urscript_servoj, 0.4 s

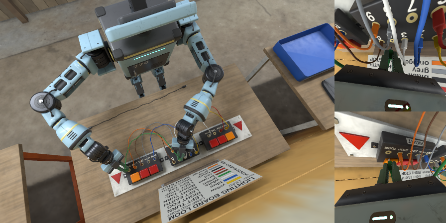R joints 119 63 -116 93 92 -30 0, 611 -357 962, 58 31 -75, -49 87 -1, 11. L joints 104 6 -95 65 62 -47 39, 679 -55 962, 57 -34 -75, 51 86 1, 11. Torso joints 460. Base. Camera 689 -137 1885, -30 13 -95, 40 91 0
servoj([2.0742, 1.1023, -2.0241, 1.6306, 1.6117, -0.5315, 0.0013]) # right
rq_move(230) # right
servoj([1.8127, 0.1117, -1.6568, 1.1285, 1.0805, -0.8279, 0.6786]) # left
rq_move(230) # left
set_torso([0.460])
set_base([0.000, 0.000, 0.0000])

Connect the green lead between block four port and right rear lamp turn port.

servoj([2.0535, 1.0967, -2.0247, 1.6225, 1.6038, -0.5140, 0.0015]) # right
rq_move(255) # right
servoj([1.7955, 0.1107, -1.6608, 1.1243, 1.0635, -0.8169, 0.6849]) # left
rq_move(255) # left
